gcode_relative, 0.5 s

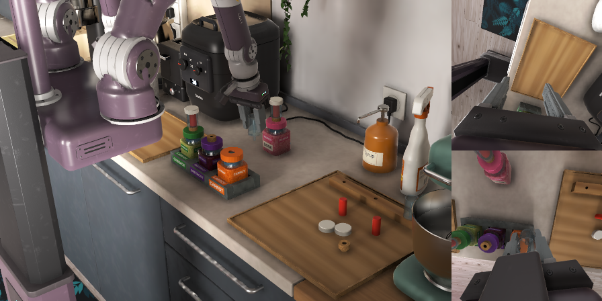R 469 -61 178, 20 6 -98, 29 -96 1, 34. L 323 380 179, -1 -1 -100, 99 16 -1, 69. Base. Camera -495 -1311 914, 51 73 -46, 81 -59 -5

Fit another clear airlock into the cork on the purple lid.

T1 G91 G1 X-49.3 Y96.5 Z9.4 A0.1 B0.4 C14.7 S27.8
